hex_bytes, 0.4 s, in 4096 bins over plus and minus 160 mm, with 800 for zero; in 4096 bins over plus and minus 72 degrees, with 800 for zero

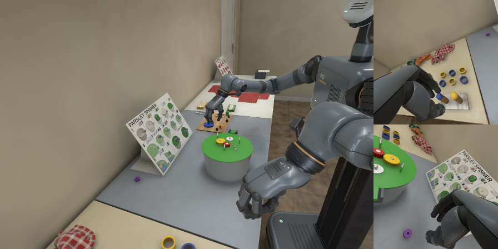R 117 514 999, 1 100 0, -92 1 -40, 28, tips 17 23 123, 25 68 124, 6 68 124, -13 40 66. L 130 373 301, 1 100 1, 99 -1 12, 23, tips 16 -27 124, 25 -67 125, 6 -67 125, -13 -40 66. Base. Camera 662, -4 47 88, 100 7 0

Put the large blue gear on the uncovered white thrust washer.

3EB6A09707FF8037D0B6E8038027FC7FD8097FA8008087FA8008007F6800800800800800800C1C800800800800800800800800800800800800800800800
